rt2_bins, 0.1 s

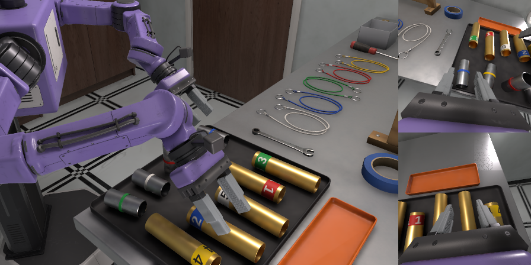R 470 -647 73, 44 -53 -72, -77 -64 0, 54. L 491 -306 75, 56 -57 -59, -71 -70 0, 48. Camera 322 -1074 553, 17 81 -56, 98 -21 0

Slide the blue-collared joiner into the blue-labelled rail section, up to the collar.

0 129 127 121 128 128 128 108 129 127 121 128 128 128 126
